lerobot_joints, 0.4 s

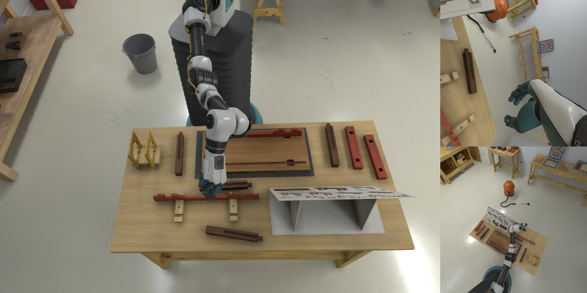R joints 52 58 51 4 -80 -8, 363 -814 282, -43 -36 -83, 72 -69 -8, 29, tips 15 25 125, 24 69 126, 7 69 125, -10 41 66, -22 39 59. Torso joints 343. Base. Camera 619 -1118 1156, -27 44 -85, 90 43 -6
{"j1.pos": 51.9, "j2.pos": 57.8, "j3.pos": 51.4, "j4.pos": 3.9, "j5.pos": -80.1, "j6.pos": -7.6, "grip.pos": 30, "thumb_x.pos": 15.0, "thumb_y.pos": 25.0, "thumb_z.pos": 124.8, "index_x.pos": 23.9, "index_y.pos": 68.9, "index_z.pos": 125.6, "middle_x.pos": 6.9, "middle_y.pos": 68.7, "middle_z.pos": 125.0, "ring_x.pos": -10.2, "ring_y.pos": 40.6, "ring_z.pos": 66.2, "little_x.pos": -21.7, "little_y.pos": 38.9, "little_z.pos": 59.1, "t1.pos": 343.4, "forward.pos": 0.0, "left.pos": 0.0, "turn_left.pos": 0.0}

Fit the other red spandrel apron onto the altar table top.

{"j1.pos": 51.8, "j2.pos": 57.9, "j3.pos": 51.4, "j4.pos": 4.1, "j5.pos": -80.1, "j6.pos": -7.6, "grip.pos": 30, "thumb_x.pos": 14.9, "thumb_y.pos": 25.1, "thumb_z.pos": 124.8, "index_x.pos": 23.7, "index_y.pos": 69.7, "index_z.pos": 125.4, "middle_x.pos": 6.9, "middle_y.pos": 68.7, "middle_z.pos": 124.9, "ring_x.pos": -10.3, "ring_y.pos": 40.6, "ring_z.pos": 66.3, "little_x.pos": -21.3, "little_y.pos": 38.8, "little_z.pos": 58.6, "t1.pos": 343.4, "forward.pos": 51.6, "left.pos": 23.5, "turn_left.pos": -3.1}
